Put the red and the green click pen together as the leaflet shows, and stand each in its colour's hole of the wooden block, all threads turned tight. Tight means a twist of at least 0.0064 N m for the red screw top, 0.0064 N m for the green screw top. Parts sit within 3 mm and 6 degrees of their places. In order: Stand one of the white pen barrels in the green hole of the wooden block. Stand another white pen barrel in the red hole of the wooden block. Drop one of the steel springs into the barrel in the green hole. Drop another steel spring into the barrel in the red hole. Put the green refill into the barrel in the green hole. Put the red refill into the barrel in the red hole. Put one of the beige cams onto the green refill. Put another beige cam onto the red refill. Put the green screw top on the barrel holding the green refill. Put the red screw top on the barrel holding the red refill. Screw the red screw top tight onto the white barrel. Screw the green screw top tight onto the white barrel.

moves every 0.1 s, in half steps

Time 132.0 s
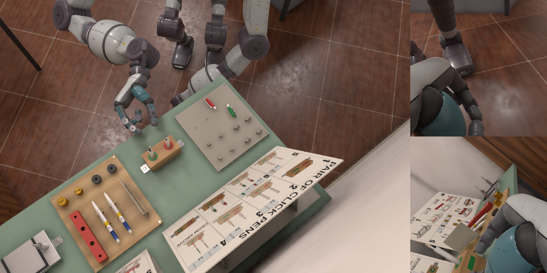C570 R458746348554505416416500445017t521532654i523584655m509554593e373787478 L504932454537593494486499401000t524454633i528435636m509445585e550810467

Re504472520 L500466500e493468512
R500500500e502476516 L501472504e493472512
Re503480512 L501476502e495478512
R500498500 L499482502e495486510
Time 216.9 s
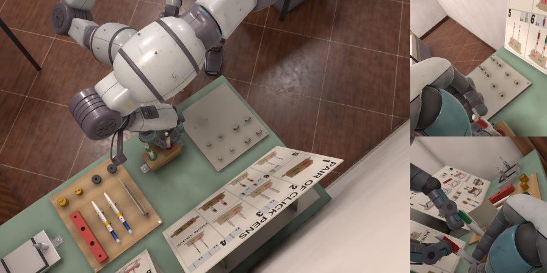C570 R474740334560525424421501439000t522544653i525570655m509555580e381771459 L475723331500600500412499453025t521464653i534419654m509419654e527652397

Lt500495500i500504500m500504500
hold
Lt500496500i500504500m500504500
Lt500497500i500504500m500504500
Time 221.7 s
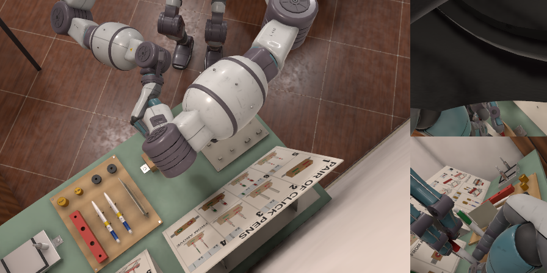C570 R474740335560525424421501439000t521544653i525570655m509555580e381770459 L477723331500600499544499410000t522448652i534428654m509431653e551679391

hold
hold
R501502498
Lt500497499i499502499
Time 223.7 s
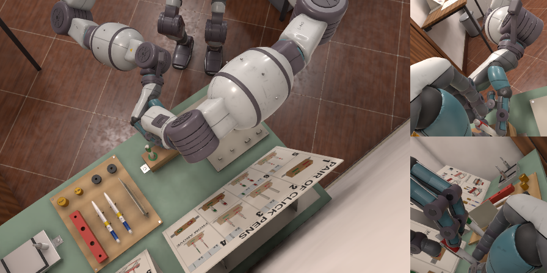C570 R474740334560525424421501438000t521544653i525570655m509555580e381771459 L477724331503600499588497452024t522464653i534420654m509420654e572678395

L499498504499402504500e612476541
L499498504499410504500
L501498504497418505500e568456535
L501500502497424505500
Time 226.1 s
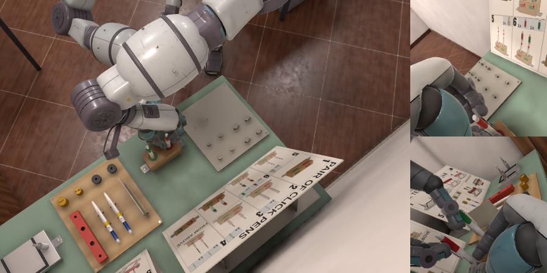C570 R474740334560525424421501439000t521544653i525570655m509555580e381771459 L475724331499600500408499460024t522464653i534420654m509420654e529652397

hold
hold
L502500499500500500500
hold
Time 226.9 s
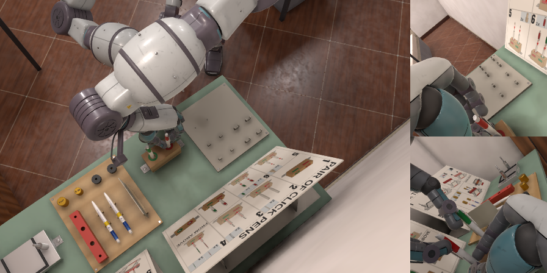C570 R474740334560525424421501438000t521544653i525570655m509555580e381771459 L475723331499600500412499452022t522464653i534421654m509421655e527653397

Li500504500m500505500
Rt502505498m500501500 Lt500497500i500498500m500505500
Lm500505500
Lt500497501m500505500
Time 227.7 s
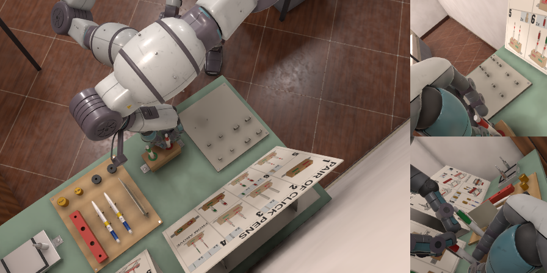C570 R474740334560525424421501439000t522544652i525570655m509556580e381771459 L475723331499600500412499452008t522456653i534421654m509434655e527653397

Lt500496500
Lt500495500
hold
Lt500496500
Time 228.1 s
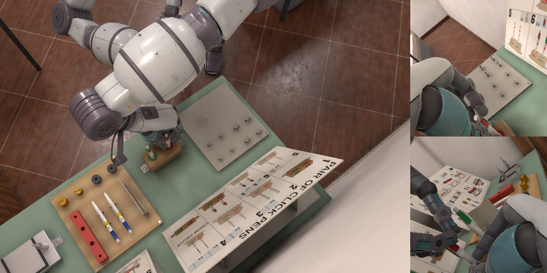C570 R474740334560525424421501439000t522544652i525570655m509556580e381771459 L475723331499600500412499452003t521451653i534421654m509435655e527653397

Lt500498499i499502500m500502499
L500500500500510500500t501494498i499505499m500504498e501490504
L501502502500548500500t501493497i499506499e519468509
L501502504500584500500t500495498i500504499m499505498
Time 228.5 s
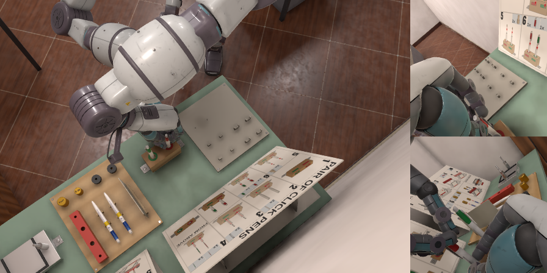C570 R474740334560525424421501438000t522544652i525570655m509556580e381771459 L475723331500600500406500467000t522449653i533423654m509437654e528650398

L501500504500600500500t501495498m499504499e559446516
L503500503501602502500t501494498
L503500503501602502500t501493498i499504499m500503499e588458518
L503500503499604502500m500504498e609486510
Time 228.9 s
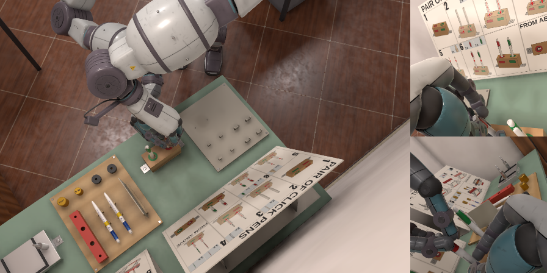C570 R474740334560525424421501438000t522544652i525570655m509556580e381771459 L475723332500600501409500541000t521449652i534424654m509439654e543640401

L503500503499604502500e631528500
L504502501499602502500
L506504498501602504500t502492498
L504500501501602504500m500502499
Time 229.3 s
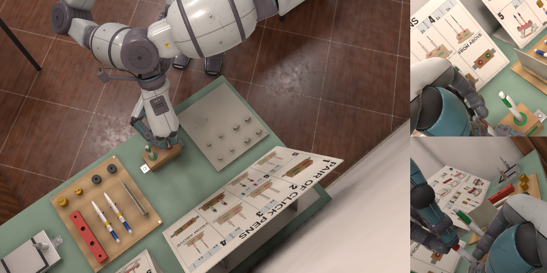C570 R474740334560525424421501439000t522545652i524571655m509556580e381771459 L475723332502600501465500594000t521449653i533424654m509440653e569645403

L504502501501598504500e610534522
L504502499501592504500
L504502499502584506500e573542514
L503502497502576506500
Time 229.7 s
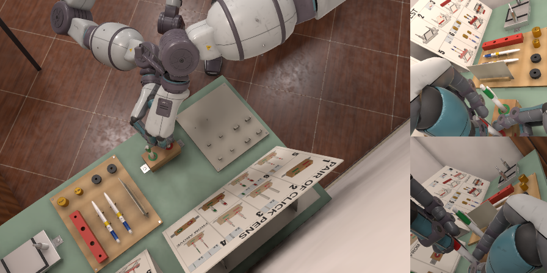C570 R474740335560525424421501439000t522545652i524571655m509556580e381771459 L476723333502600500534499594000t522448653i534423654m509440653e588652406

L503502497502572506500e543542506
L501502498503568503500
L501500498503566503500
L501502498503566503500e513580486
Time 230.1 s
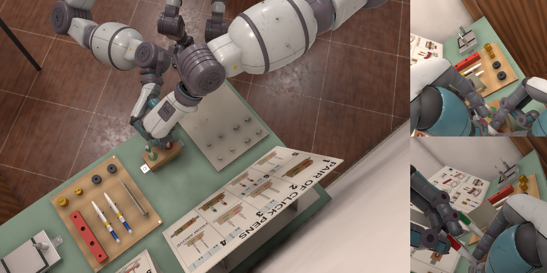C570 R474740335560525424421501439000t522545652i524570655m509556580e381770459 L477723333502600500577499564000t523448653i534423654m509441653e594661407

L501502496503570503500e498606478
Rt499505499 L501502496502572501500e480620473
L499502496502576501500t498492497i499505499m499501500e456616469
L499506498502584499500t498492497e434588467
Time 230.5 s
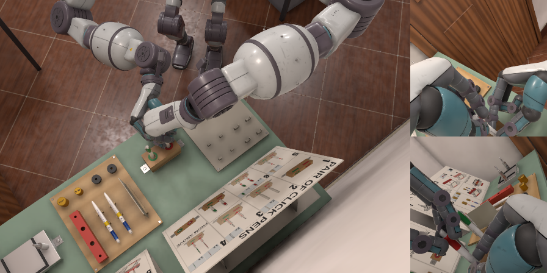C570 R474740335559525423421501439000t522545652i524570655m509556580e381771459 L477723332501600499599500515000t524448653i533425654m509442652e590685401

L499502496502590499500i500503499m500501500
L497502497503596497500
L496502499503598497500
L496502501503566497500e414490477
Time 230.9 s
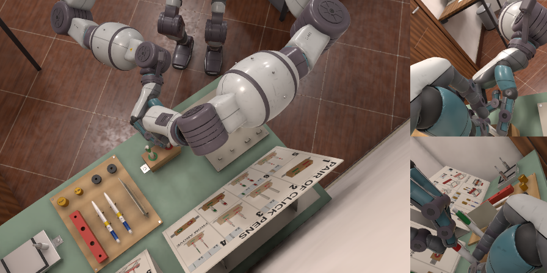C570 R474740335559525423421501439000t522544653i524570655m509556580e381771459 L477723331499600498585500447000t525447653i534425654m508443652e570691394

L496502501503524497500
hold
hold
L499502502
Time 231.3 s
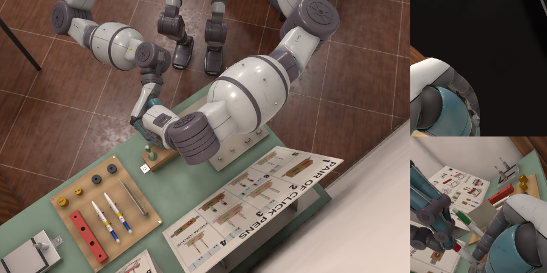C570 R474740335560525424421501439000t522544653i524570655m509556580e381771459 L477723331499600499579500439000t525447653i534426654m508444652e566690393

R500500500
hold
hold
hold
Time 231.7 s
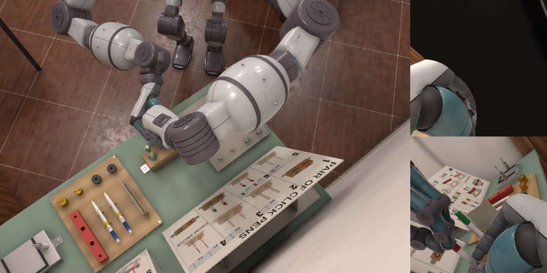C570 R474740335560525424421501439000t522544653i525569655m509556580e381771459 L477723331500600499579500439000t525447653i534426654m508444652e566690393

R500500500
hold
hold
hold
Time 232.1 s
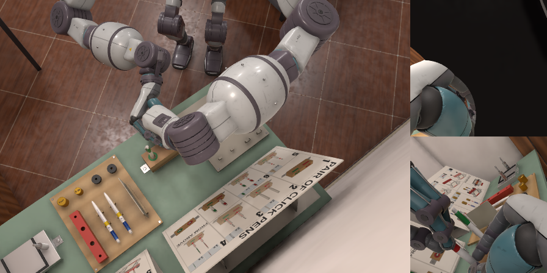C570 R474740335560525424421501439000t522544653i525569655m509556580e380771459 L477723331500600499579500439000t525447653i534426654m508444652e566690393

hold
Rt500503499i500497499
Rt501500500i500499500
Rt500499500i500501500
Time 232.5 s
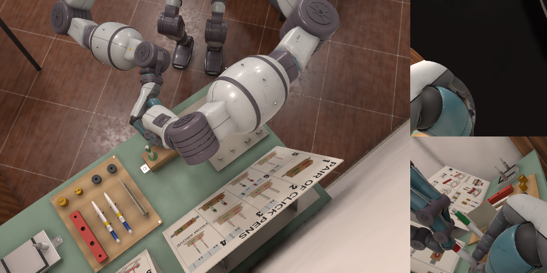C570 R474740335560525424421501439000t522543653i524570655m509556580e380771459 L477723331500600499579500439000t525447653i534426654m508444652e566690393

Rt500499500i500501500
Rt500499500i500501500
Rt500499500i500502500
Rt500495500i499506500m500500501
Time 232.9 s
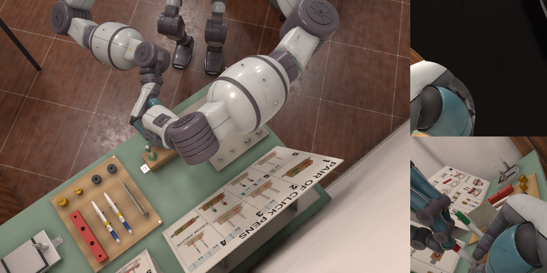C570 R474740335560525424421501438001t522542653i524571655m509556580e381771459 L477723331500600499579500439000t525447653i534426654m508444652e566690393

Rt500492500i499512499m500498504
Ri499509500m500499504
Rt500496500m500499508
Rt500499500m500500507 Lt498492497
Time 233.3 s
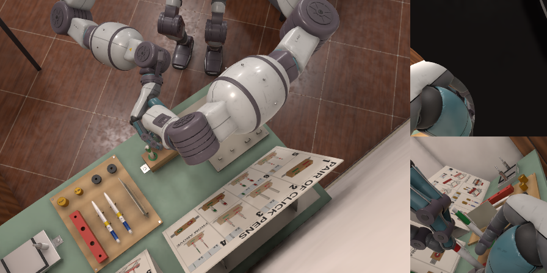C570 R474740335560525424421501438013t521535653i523582655m509554585e381771459 L477723331500600499579500439000t525447653i534426654m508444652e566690393

Rm500501505
R495500506m500500503
R488498516m500500503
R477496521
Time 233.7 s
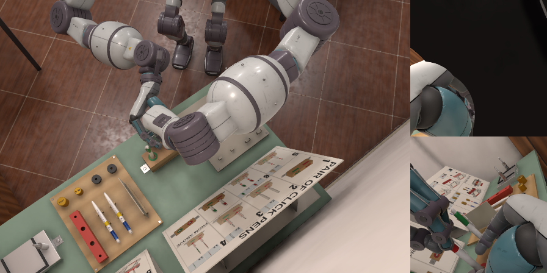C570 R473740336560525424421501438013t521534653i523582655m509555590e379771461 L477723331500600499579500439000t525447652i534426654m508444652e566690393

R466494520m500500502e466492520
R456496504e463486517
R451498481e468482511
R459500466e479482500
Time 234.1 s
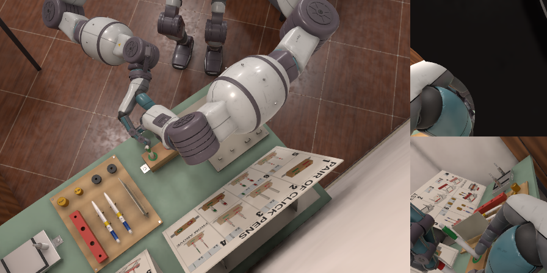C570 R464739337560525424421501438013t521534653i523582655m509554593e372769464 L477723331500600499579500439000t525447652i534426654m508444652e566690393

R472500460e491486492
R490504465e504494486
R506504471e516498483
R514504477e520500482
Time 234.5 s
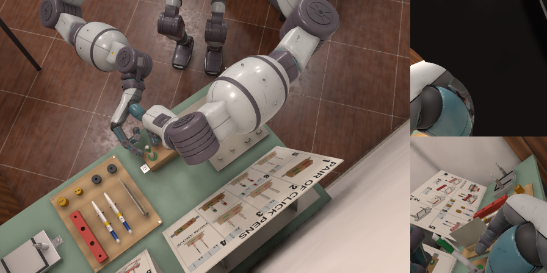C570 R461740329560525424421501438013t521535653i523582655m509554593e373767462 L477723331500600499579500439000t525447652i534426654m508444652e566690393

R515502479
R512502484
hold
hold
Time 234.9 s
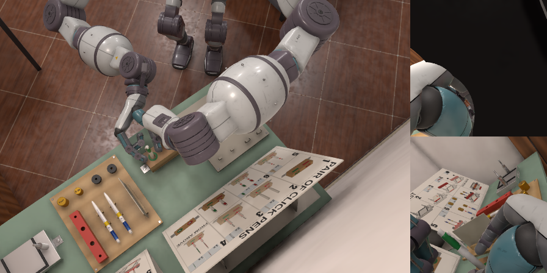C570 R464740326560525424421501438013t522535653i523582655m509554593e376767459 L477723331500600499579500439000t525447652i534426654m508444652e566690393

hold
hold
L498502501
L499502498
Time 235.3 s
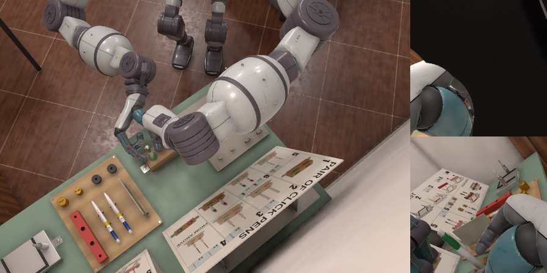C570 R464740326560525424421501438013t522535653i523582655m509554593e376767459 L477723331500600499579500439000t525447652i534426654m508443652e566690393

L501504498i499503499
L499504498
hold
L500502500
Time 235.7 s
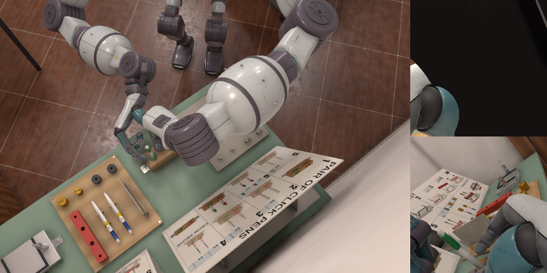C570 R464740326560525424421501439013t522535653i523582655m509554593e376767459 L477724331500600499579500439000t525446652i534425654m509443652e565690393

hold
hold
hold
hold
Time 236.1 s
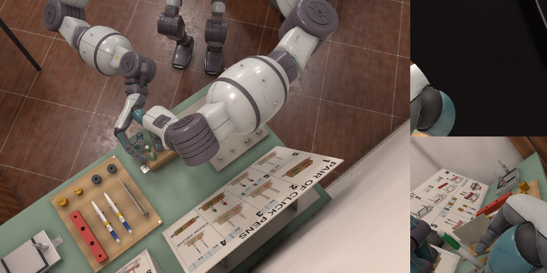C570 R464740326560525424421501438013t522535653i523582655m509554593e376767459 L477724331500600499579500439000t525446652i534425654m509443652e565690393

hold
hold
hold
hold
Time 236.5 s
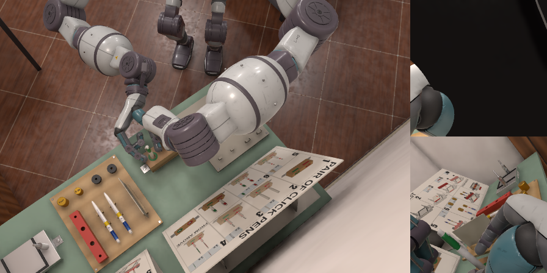C570 R464740326560525424421501438013t522535653i523582655m509554593e376767459 L477724331500600499579500439000t525446652i534425654m509443652e565690393

hold
L501502498
L503502495
hold
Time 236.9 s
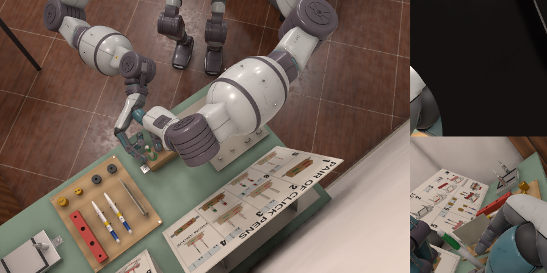C570 R464740326560525424421501438013t522535653i523582655m509554593e376767459 L477724330500600499579500439000t525446652i534425654m509443652e565690393

Lt497494498
hold
hold
L500502500
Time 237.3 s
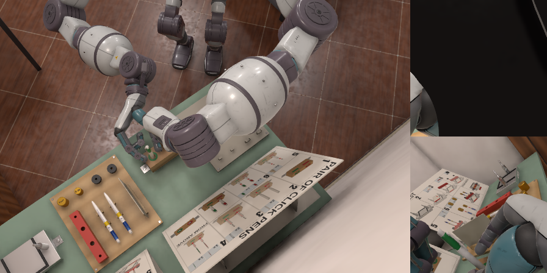C570 R464740326560525424421501438013t522535653i523582655m509554593e376767459 L477724330500600500579500439000t525446652i534425654m509443652e565690393

Lt499497499i500502500
Lt500500499i500501500
Lt500501500i500499500m500499500
hold
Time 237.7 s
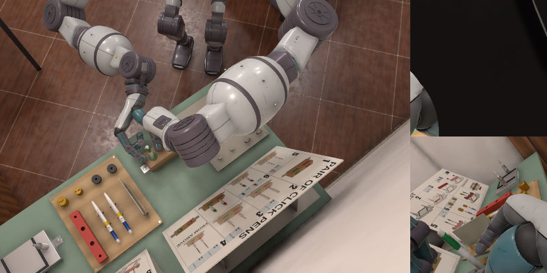C570 R464740326560525424421501438013t522535653i523582655m509554593e376767459 L477724330500600500579500439000t526448652i534425654m509443652e565690393

Lt499501500i500498500m500498500
Li500498500m500497500
Lt499506500i500494500m500493501
Lt497512501i500489500m501488502
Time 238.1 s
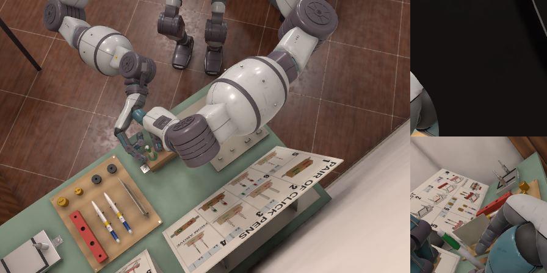C570 R464740326560525424421501438013t522535653i523582655m509554593e376767459 L477724330500600500579500439000t526449652i534422654m508441651e565690393

Lt497515501i499485500m501480503
Lt497511500m501480502
Lt498506500i500497500m500488501
Li500503500
